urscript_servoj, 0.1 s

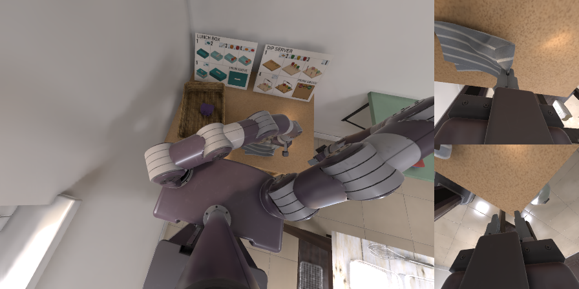R joints 44 31 32 102 0 13 -89, 309 -427 963, 1 -1 -100, 71 -71 1, 34. L joints -54 80 4 50 0 45 53, 374 -246 882, 0 0 -100, -2 -100 0, 4. Torso joints 843. Base. Camera -3 10 1693, 35 9 -93, 25 -97 0
servoj([0.7606, 0.5449, 0.5640, 1.7876, -0.0013, 0.2300, -1.5466]) # right
rq_move(162) # right
servoj([-0.9443, 1.4027, 0.0777, 0.8746, 0.0005, 0.7871, 0.9200]) # left
rq_move(244) # left
set_torso([0.843])
set_base([0.000, 0.000, 0.0000])

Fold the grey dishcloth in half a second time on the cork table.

servoj([0.7602, 0.5440, 0.5644, 1.7887, -0.0016, 0.2291, -1.5458]) # right
servoj([-0.9267, 1.2938, 0.1286, 0.9915, -0.0001, 0.7289, 0.9034]) # left
rq_move(249) # left
set_base([0.000, 0.000, 0.0002])
